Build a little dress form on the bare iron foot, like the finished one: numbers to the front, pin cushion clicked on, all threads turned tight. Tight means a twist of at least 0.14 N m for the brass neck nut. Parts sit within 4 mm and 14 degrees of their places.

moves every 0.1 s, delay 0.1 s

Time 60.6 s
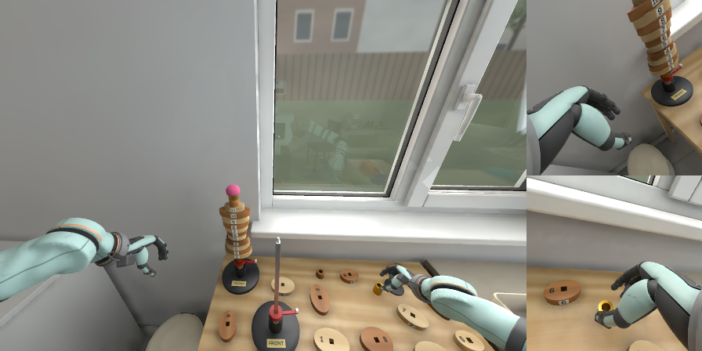C526 R598643343456585528554500584026t512512604i513566605m505536563e628588242 L431603328521598499495500400034t513484604i518437605m504437605e369567252 E503518

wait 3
R499498500
hold
R499499499
hold
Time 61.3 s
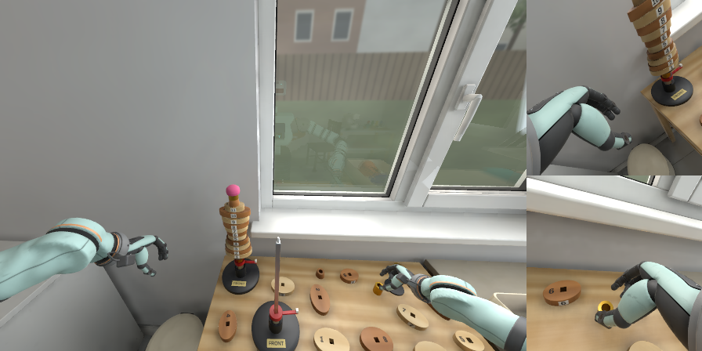C526 R598643343456586528554500584026t512512604i513566605m505536563e628588242 L431603328521598499495500400034t513484604i518437605m504437605e369567252 E503518

hold
hold
R500503499t500501500i500499500
R500508499
R500510499e498504503
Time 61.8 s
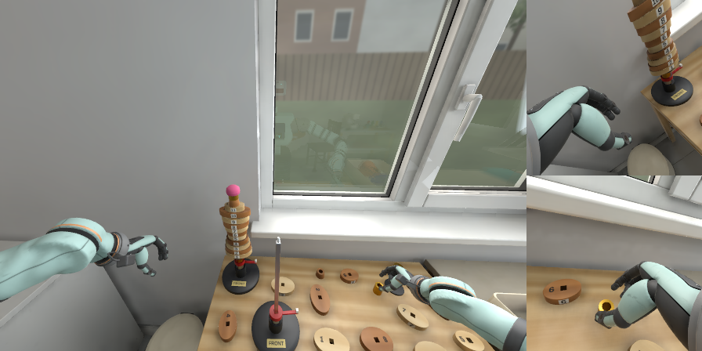C526 R598645343456586528554500584026t512513604i513566605m505536563e628588242 L431603328521598499495500400034t513484604i518437605m504437605e369567252 E503518

R499509499t500502500i500498500
R500510499t500505500i500495500m500500499
R500511499t500502500i500498500
R500509499t500502500i500498500
